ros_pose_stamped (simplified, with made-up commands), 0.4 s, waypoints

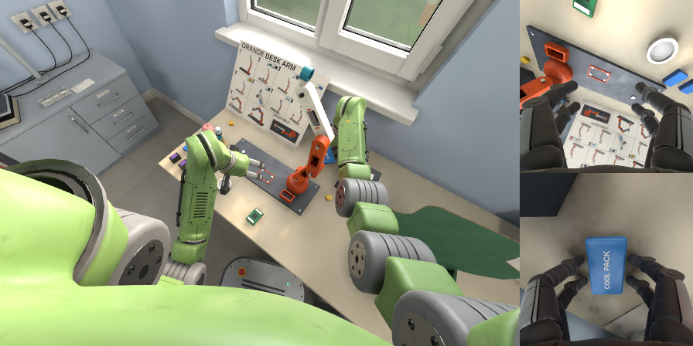R 653 -143 16, 5 2 -100, -35 94 0, 62, tips 19 -39 147, 18 39 146, -18 38 146, -18 -38 147. L 421 141 140, 40 -21 -89, 9 98 -19, 83, tips 18 50 147, 18 -49 147, -18 -49 147, -18 49 147. Base. Camera 97 16 726, 48 12 -87, 24 -97 0
right_pose: {position: {x: 0.6528, y: -0.1428, z: 0.0156}, orientation: {x: -0.180, y: 0.983, z: 0.005, w: 0.027}}
right_gripper: {position: 0.0617}
right_thumb: {thumb_x: 0.0187, thumb_y: -0.0391, thumb_z: 0.1467}
right_index: {index_x: 0.0184, index_y: 0.0386, index_z: 0.1462}
right_middle: {middle_x: -0.0184, middle_y: 0.0380, middle_z: 0.1464}
right_ring: {ring_x: -0.0184, ring_y: -0.0382, ring_z: 0.1467}
left_pose: {position: {x: 0.4205, y: 0.1409, z: 0.1402}, orientation: {x: 0.024, y: 0.973, z: -0.103, w: 0.207}}
left_gripper: {position: 0.0830}
left_thumb: {thumb_x: 0.0184, thumb_y: 0.0495, thumb_z: 0.1467}
left_index: {index_x: 0.0184, index_y: -0.0495, index_z: 0.1466}
left_middle: {middle_x: -0.0184, middle_y: -0.0491, middle_z: 0.1469}
left_ring: {ring_x: -0.0184, ring_y: 0.0490, ring_z: 0.1468}
base: {forward: 0.0000, left: 0.0000, turn_left: 0.000}

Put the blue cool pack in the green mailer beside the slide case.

right_pose: {position: {x: 0.6521, y: -0.1432, z: 0.0247}, orientation: {x: -0.180, y: 0.983, z: 0.004, w: 0.027}}
right_gripper: {position: 0.0374}
right_thumb: {thumb_x: 0.0187, thumb_y: -0.0303, thumb_z: 0.1467}
right_index: {index_x: 0.0184, index_y: 0.0308, index_z: 0.1462}
right_middle: {middle_x: -0.0184, middle_y: 0.0340, middle_z: 0.1465}
right_ring: {ring_x: -0.0184, ring_y: -0.0299, ring_z: 0.1468}
left_pose: {position: {x: 0.4205, y: 0.1407, z: 0.1403}, orientation: {x: 0.024, y: 0.973, z: -0.103, w: 0.207}}
left_gripper: {position: 0.0835}
left_thumb: {thumb_x: 0.0182, thumb_y: 0.0493, thumb_z: 0.1465}
left_index: {index_x: 0.0184, index_y: -0.0498, index_z: 0.1465}
left_middle: {middle_x: -0.0184, middle_y: -0.0495, middle_z: 0.1469}
left_ring: {ring_x: -0.0184, ring_y: 0.0493, ring_z: 0.1468}
base: {forward: 0.0001, left: 0.0000, turn_left: 0.000}
